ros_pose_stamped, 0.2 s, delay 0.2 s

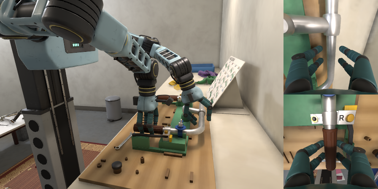R 394 -65 67, -2 -1 -100, -2 -100 1, 23, tips 19 -21 131, 19 19 131, -19 20 131, -19 -20 131. L 581 63 70, 37 -1 -93, 93 -1 37, 40, tips 18 28 131, 19 -28 131, -19 -28 131, -19 28 131. Base. Camera 565 -635 364, -30 92 -26, 95 30 -6
right_pose: {position: {x: 0.3942, y: -0.0646, z: 0.0670}, orientation: {x: 1.000, y: -0.012, z: -0.008, w: 0.003}}
right_gripper: {position: 0.0234}
right_thumb: {thumb_x: 0.0185, thumb_y: -0.0206, thumb_z: 0.1308}
right_index: {index_x: 0.0186, index_y: 0.0190, index_z: 0.1309}
right_middle: {middle_x: -0.0186, middle_y: 0.0196, middle_z: 0.1309}
right_ring: {ring_x: -0.0186, ring_y: -0.0203, ring_z: 0.1309}
left_pose: {position: {x: 0.5806, y: 0.0634, z: 0.0696}, orientation: {x: 0.699, y: 0.689, z: 0.133, w: 0.136}}
left_gripper: {position: 0.0396}
left_thumb: {thumb_x: 0.0184, thumb_y: 0.0281, thumb_z: 0.1308}
left_index: {index_x: 0.0186, index_y: -0.0276, index_z: 0.1307}
left_middle: {middle_x: -0.0186, middle_y: -0.0277, middle_z: 0.1313}
left_ring: {ring_x: -0.0186, ring_y: 0.0282, ring_z: 0.1309}
base: {forward: 0.0000, left: 0.0000, turn_left: 0.000}

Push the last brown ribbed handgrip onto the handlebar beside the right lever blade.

right_pose: {position: {x: 0.3942, y: -0.0646, z: 0.0672}, orientation: {x: 1.000, y: -0.012, z: -0.008, w: 0.003}}
right_gripper: {position: 0.0088}
right_thumb: {thumb_x: 0.0185, thumb_y: -0.0167, thumb_z: 0.1298}
right_index: {index_x: 0.0186, index_y: 0.0123, index_z: 0.1289}
right_middle: {middle_x: -0.0186, middle_y: 0.0140, middle_z: 0.1292}
right_ring: {ring_x: -0.0186, ring_y: -0.0135, ring_z: 0.1289}
left_pose: {position: {x: 0.5805, y: 0.0636, z: 0.0695}, orientation: {x: 0.699, y: 0.689, z: 0.133, w: 0.136}}
left_gripper: {position: 0.0139}
left_thumb: {thumb_x: 0.0184, thumb_y: 0.0138, thumb_z: 0.1310}
left_index: {index_x: 0.0186, index_y: -0.0147, index_z: 0.1308}
left_middle: {middle_x: -0.0186, middle_y: -0.0137, middle_z: 0.1313}
left_ring: {ring_x: -0.0186, ring_y: 0.0141, ring_z: 0.1310}
